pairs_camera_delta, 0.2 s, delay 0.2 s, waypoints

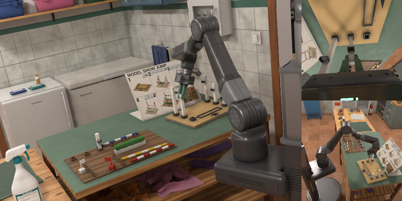R 165 -20 2037, -19 98 6, 59 16 -79, 15. Base. Camera 763, -16 -94 -30

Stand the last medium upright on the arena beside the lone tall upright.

position x=+1 y=+10 z=+4 rotation rx=+0.0 ry=-0.1 rz=+0.1 grip=-15 | base forward=+1 left=+0 turn_left=+0.0
